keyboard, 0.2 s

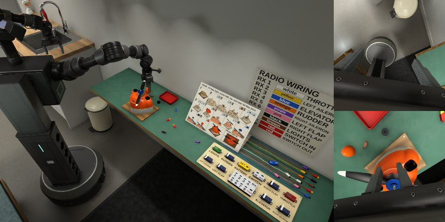R -129 939 1234, 1 100 0, 35 0 -94, 32. L -880 824 1531, 0 100 0, 99 0 10, 110. Base. Camera 1113, 0 69 72, 100 0 0

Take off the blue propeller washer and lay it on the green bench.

R> a32 r14 s12 e11
